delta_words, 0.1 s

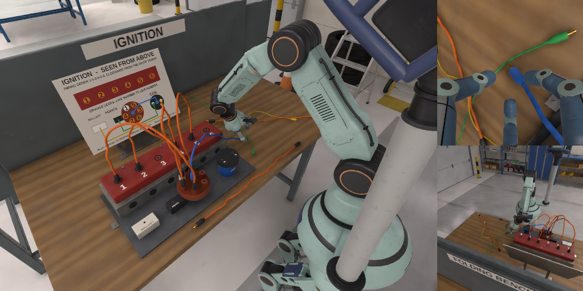R 111 711 826, 41 86 32, -67 52 -53, 41, tips 0 -29 146, 24 14 147, -24 14 146. Base. Camera 1621, 0 69 72, 100 -1 0

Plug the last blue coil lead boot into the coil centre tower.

R left 1 down 8 near 1 tipnear 6 tipleft 8 open 2t500499500i501501500m499500500 B500500500
